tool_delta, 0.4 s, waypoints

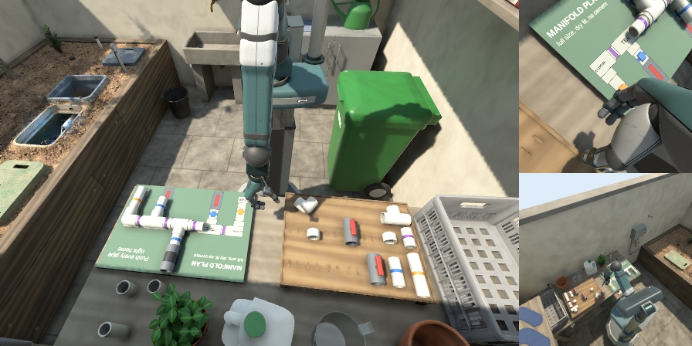R 16 705 414, 60 80 -5, -80 60 7, 46, tips 14 16 125, 24 77 125, 7 77 125. Base. Camera 1732, -2 79 61, 100 2 0

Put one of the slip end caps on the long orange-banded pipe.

R520377579500501501501t500500500i500500500m500500500 B500500500
